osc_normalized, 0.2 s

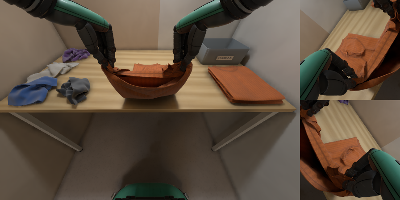R 438 -84 267, 4 2 -100, 86 52 4, 0, tips 15 38 125, 22 53 127, 1 52 125, -13 49 123, -28 49 109. L 440 116 269, 4 -2 -100, -87 50 -5, 0, tips 13 -43 124, 22 -53 126, 1 -53 126, -13 -47 122, -27 -49 109. Base. Head 0 34. Camera 184 1 403, 67 0 -74, 0 -100 0

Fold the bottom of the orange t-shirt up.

[0.000, 0.000, 0.000, 0.000, 0.000, 0.000, 1.00, 0.000, 0.000, 0.000, 0.000, 0.000, 0.000, 0.000, 0.000, 0.000, 0.000, 0.000, 0.000, 0.000, 0.000, 0.000, 0.000, 0.000, 0.000, 0.000, 0.000, 0.000, 0.99, 0.000, 0.000, 0.000, 0.000, 0.000, 0.000, 0.000, 0.000, 0.000, 0.000, 0.000, 0.000, 0.000, 0.000, 0.000, 0.119, -0.009, 0.000, 0.000, 0.000]
